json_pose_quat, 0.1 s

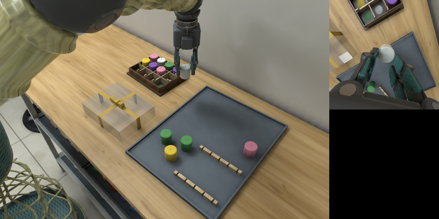R 778 -215 171, 0 0 -100, 81 -59 0, 36. Base. Camera 307 -778 675, 40 60 -69, 81 -58 -3
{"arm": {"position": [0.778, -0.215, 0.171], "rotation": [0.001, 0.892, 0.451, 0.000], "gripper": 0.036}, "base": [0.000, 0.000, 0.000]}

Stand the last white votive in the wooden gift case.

{"arm": {"position": [0.787, -0.163, 0.168], "rotation": [0.000, 0.892, 0.451, 0.003], "gripper": 0.027}}
